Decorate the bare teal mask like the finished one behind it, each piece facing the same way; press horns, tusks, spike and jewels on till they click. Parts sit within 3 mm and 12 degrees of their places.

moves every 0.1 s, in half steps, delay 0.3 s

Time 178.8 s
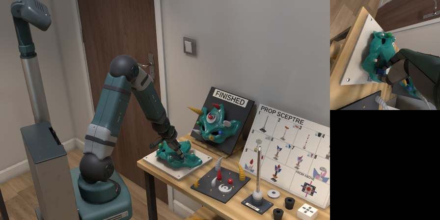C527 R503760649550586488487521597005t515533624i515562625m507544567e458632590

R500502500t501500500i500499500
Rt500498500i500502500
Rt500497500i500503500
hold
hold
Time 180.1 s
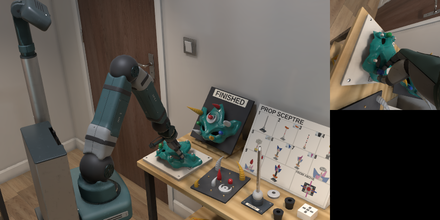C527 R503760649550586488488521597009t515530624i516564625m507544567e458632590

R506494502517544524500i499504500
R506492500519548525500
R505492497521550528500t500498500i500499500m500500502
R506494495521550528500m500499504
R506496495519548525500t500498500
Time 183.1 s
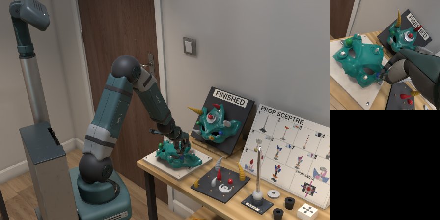C527 R504758650501600501561498579000t514538623i517551625m506544571e461632587

R499514496t500499500i500499500
R499504496t500497500i500502500
R497496495t499495500i499504500
Rt500489501i499513500m500500501
Ri498515500m500500502
R502508501t501496501i499511500
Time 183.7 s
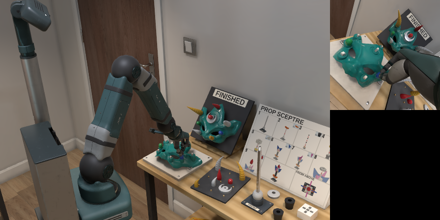C527 R504758650500600501561499579000t515537623i517552625m506544571e460631587

R502518501i499504501m500500502
R500520500
R500516500t500502500i500497500
R500508500t501507499i501495499m500500499
R500506500t501513497i502490497m500500497
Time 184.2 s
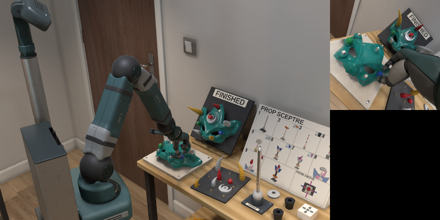C527 R504759649500600500561500579012t515528624i515567625m507544574e461632587

Rt501515496i502488496
Rt500497501i499503501m500500502
Rt500501500i499500500m500500502
Rt501512496i501489496m500500499
Rt503523491i504479491m500500497
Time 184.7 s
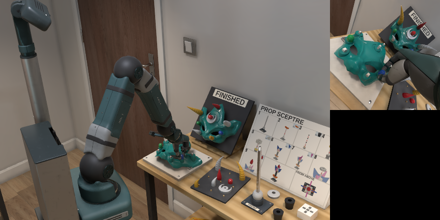C527 R504761649500600500561500579004t515533624i516561624m507544572e462633589

Rt503526489i504477490m500500497
Rm500500497
R499498502m500500497
R500496500m500500497
R502496501m500500497
hold
Rm500500497
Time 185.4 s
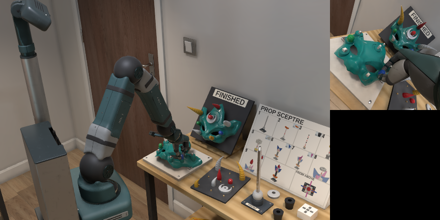C527 R504761649500600500561500579003t515534623i516560624m507544569e462633589

hold
Rt502519493i503483493
R499498502t501507498i501494498m500500501
R499500502t500499500i500501500m500500502
Rt500497500i500503500
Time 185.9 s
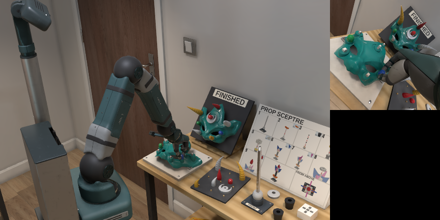C527 R504761649500600500561500579003t515534623i516560624m507544565e462633588

Ri500503500
hold
Ri500499500
R501498498
R505482497
R513466494497502501500t500492500i499505500m500500501
R542466480495508503500t500489500i499510501m500499503
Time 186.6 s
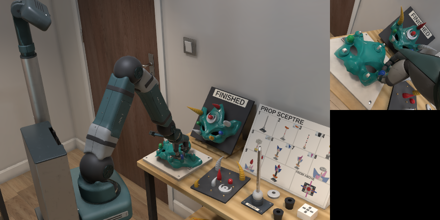C527 R504761649500600500561500579008t515530624i516563624m507544566e462633589

R573478462491512501500i499510501m500498504
R595486453491516503500t500495501i500507501m499500506
R603488447488516505500
R606488445488516505500
R608488444490516505500m500501502
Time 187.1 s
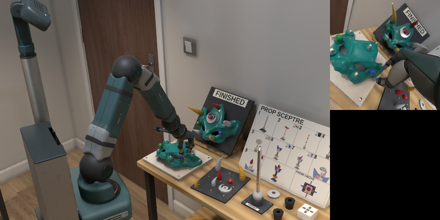C527 R512755645499600497565503576021t515521624i515571625m507543569e462631584

R608488444490514505500
R606488444490512505500m500500501
R607490446490512505500
R608494450492512506500
R601502471492508504500
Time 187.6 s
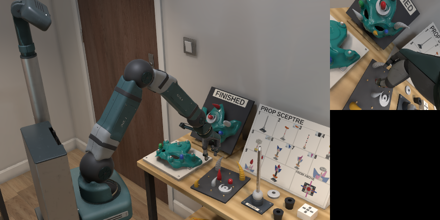C527 R538752632493599488575513565025t515519625i516574625m506544574e472634580

R590512493495504503500
R564516510497500501500
R539516517
R517510514
R508504507
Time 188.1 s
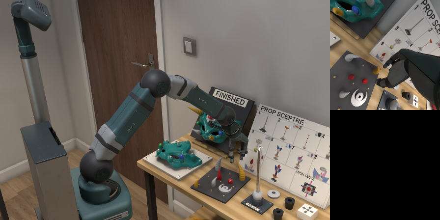C527 R563752624487597482579521558025t515519625i516574625m506544574e486644579

hold
hold
hold
hold
hold
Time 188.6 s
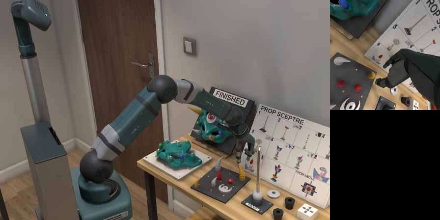C527 R569754626487597481579522558025t515519625i516574625m506544574e490649581

R498516499
R497534497
R495548494
R495552494
R495552494
R497550495t500506500i499495500
R497540495
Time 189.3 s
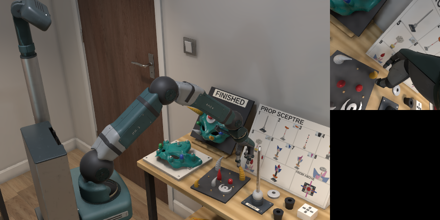C527 R568760625487597481579522558025t515519625i516574625m506544574e491651581

R497528497t500501500i500498500
R498512499t501505499i501495499m500500499
Rt500501500i500499500m500501500
Rt500506499i500495499m500500499
Rt500503500i500497500m500500501
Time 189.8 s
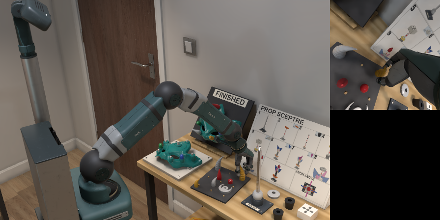C527 R567771624487597481579522558018t515524625i515571625m506543574e495656583

Rt500504500i500496500
Rt500503500
Rt500504500i500497500
Rt500501500i500499500
Rt500505498i500494498m500500498
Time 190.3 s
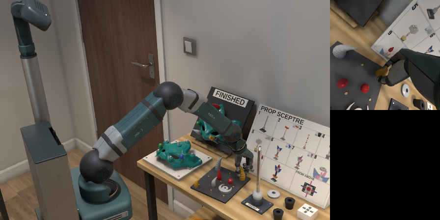C527 R567771624487597481579522558012t515528624i516566625m506543574e495656583

Rt500510497i501489497m500500497
Rt501512497i502488497m500500497
Rm500500497
Rt501512497i502489497m500500497
Rm500500497
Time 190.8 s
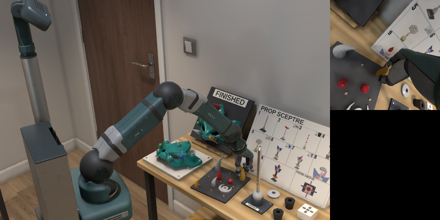C527 R567771624487597481579522558008t516531624i515564625m506544573e495656583

Rm500500497
hold
R500492500m500500497
R500478500
R494458494m500500497
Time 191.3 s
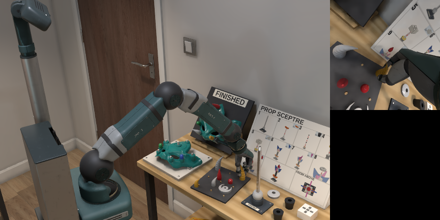C527 R567771624487597481579521558007t516531624i516564625m506544568e495656583

R482440484500502500500
R461434483502504501500
R439438495503504503500m500501499
R422450519505504506500
R418466547506504508500
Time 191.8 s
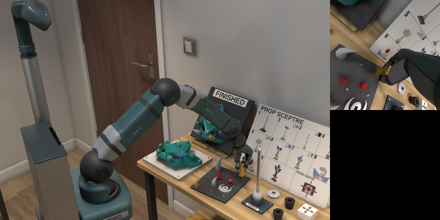C527 R566766624487597481579521558007t516532624i516564625m506544564e491650581

R417478568505504510500
R419484577505504512500
R419482581505504510500
R417484583505504510500
R417484583505502510500
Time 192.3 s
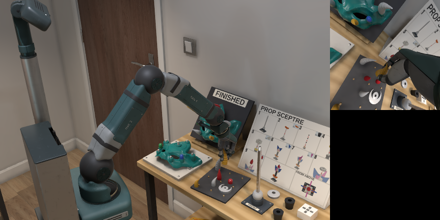C527 R547752630482597486580523556008t516532624i516564625m506545563e479639581

R417484583505502510500
R417484583505504510500
R415484582503504511500
R415484582503502511500
R417484583503504509500
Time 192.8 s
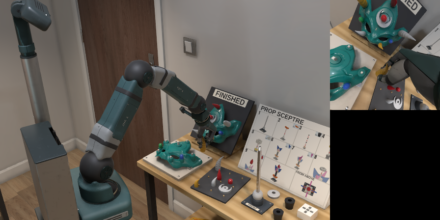C527 R526748651473596491579527555008t516532624i516564625m506545563e470636587

R418486581503504509500
R416486580501504511500
R421496578501504509500
R430512568501504509500
R451528547
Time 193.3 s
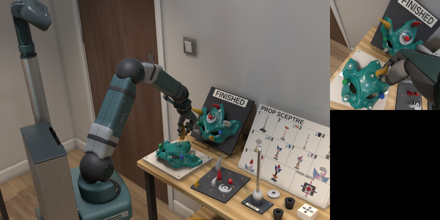C527 R505744671464593495578533553008t516532624i516564625m506545563e462637595

R476534524
R492530506
R498518499
hold
R500500500
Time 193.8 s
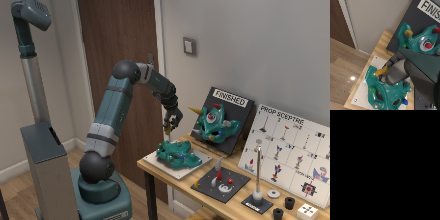C527 R491747685459591496577537551008t516532624i516564625m506545563e458642603

hold
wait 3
R496506499503496497500
R492514499506494494500
R490518499508492494500
R492520499506492494500
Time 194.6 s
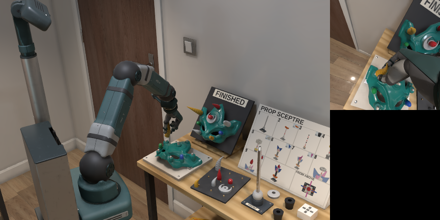C527 R490750686459591496577537551008t516532624i516564625m506545563e459643604

R494518498
R498514499503498499500
R497508501
R497506501
R495506503500498500500
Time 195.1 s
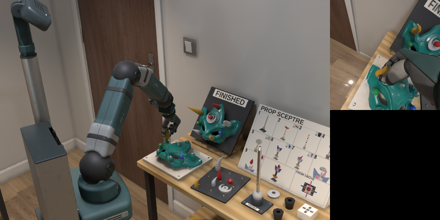C527 R489755685463593498576531558008t516532624i516564625m506545563e458643604

R495504503
R496502501
hold
hold
Rt501508498i501491498
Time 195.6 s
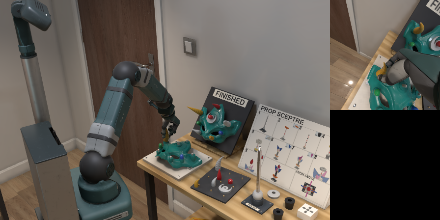C527 R488756686464593499575530559008t516532624i516564625m506545563e458643605

R497502501t500503499i500497499
Rt500499500i500501500
Rt500497500i500503500
R498500499t500496500i501503500
hold
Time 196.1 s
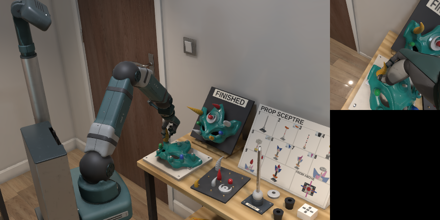C527 R488756686464593499575530559008t516532624i515565625m506545563e458643605

Rt500496500i500501500m500499503
Rm500500506
Rm500500506
Ri499501500m500500506
R500502500m500499505
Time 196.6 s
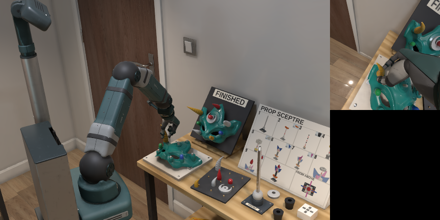C527 R487757686464593499575530559014t516527624i516568625m506544564e458644605

R500502500504494495500t500499500
R498500499509488490500m500500502
R496498499514482483500
R494498498517478480500
R494498498517476478500m500500501
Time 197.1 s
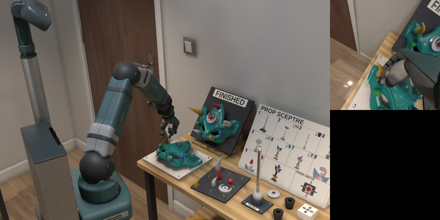C527 R488757686465594499575529560016t515525624i515570625m506543573e458643605

R494498498517478478500
R496498499514482481500t500507499i501492499m500500499
R496500499511488487500t500502500i500498500m500501500
Rt500511498i501489498m500500499
Rt500498501i500502501m500500501
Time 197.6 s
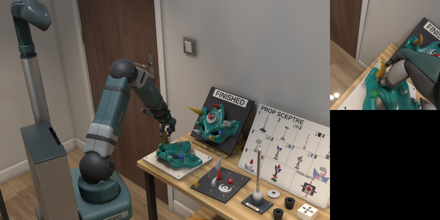C527 R487757686482598508564505577016t515525624i515569625m506543574e456640603

R500500500500500500500
Rt501513496i502486495m500500499
Rt504533486i506466484m500500497
Rt506544476i509458474m500500497
Rt506542477i509460476m500500497
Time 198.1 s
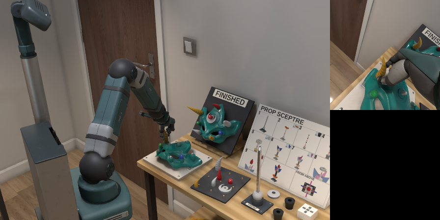C527 R487757686486598511561500579012t515528624i516566626m507543574e455640602

R500502500m500500497
R500506500i509460475m500500497
R500512500m500500497
R500516500m500500497
R497522501
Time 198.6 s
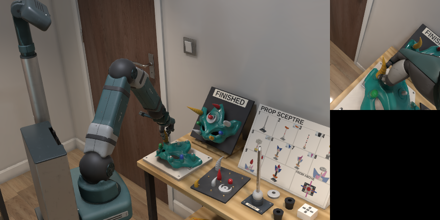C527 R487757686486598511561500579005t516533623i516562624m507544569e455640602

R497526501m500500497
R497530501498498499500
R499534502
R499534502m500501498
hold
